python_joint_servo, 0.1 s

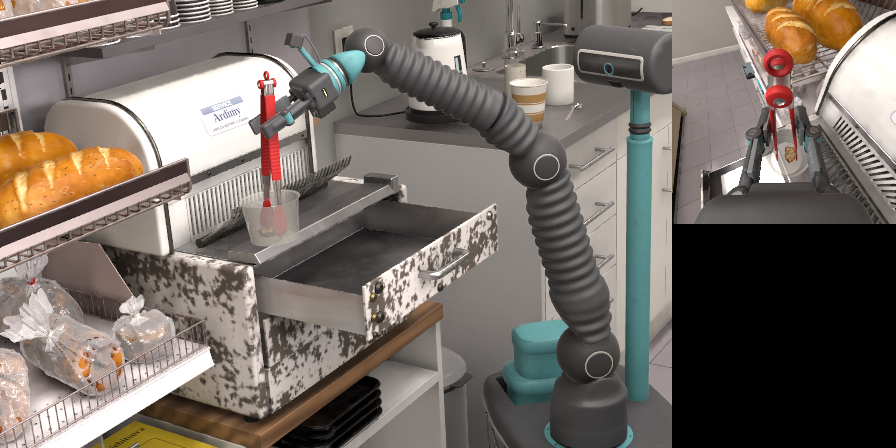R joints 90 8 50 24 60 157, 139 -598 311, 35 -85 -40, -92 -38 1, 29. Torso joints 142. Camera 1938 -754 744, -94 14 -32, 17 98 -8
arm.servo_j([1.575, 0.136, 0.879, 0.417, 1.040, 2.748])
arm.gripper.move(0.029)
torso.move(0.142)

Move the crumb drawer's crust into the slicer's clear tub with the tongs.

arm.servo_j([1.578, 0.136, 0.871, 0.423, 1.042, 2.751])
arm.gripper.move(0.028)
